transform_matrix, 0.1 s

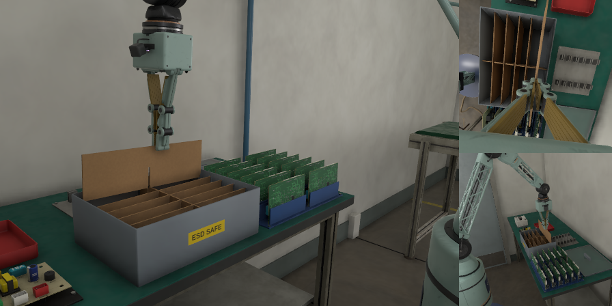R 699 207 956, 0 4 -100, 100 1 0, 2. Base. Camera -63 757 1160, 68 -70 -24, -71 -70 2
matrix: -0.011 1.000 0.002 0.699 0.999 0.011 0.044 0.207 0.044 0.003 -0.999 0.956; gripper: 0.002
base: 0.000 0.000 0.000

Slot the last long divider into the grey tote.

matrix: -0.011 1.000 0.003 0.699 1.000 0.011 0.011 0.211 0.011 0.003 -1.000 0.929; gripper: 0.000
